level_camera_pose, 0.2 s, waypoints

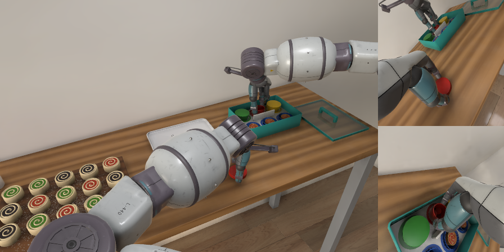R 261 622 997, 4 99 -10, 59 6 80, 29, tips 22 24 153, 22 92 155, 9 55 85. L 132 655 673, 1 100 0, -13 0 -99, 36, tips 22 -19 154, 21 -95 155, 9 -54 91. Camera 676, -3 58 82, 100 5 0
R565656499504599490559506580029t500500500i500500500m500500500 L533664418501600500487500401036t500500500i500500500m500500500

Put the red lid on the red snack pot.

R565656499504599491559505580014t501505499i500495499 L533664418500600500487500401034t500498500i500502500m500500499
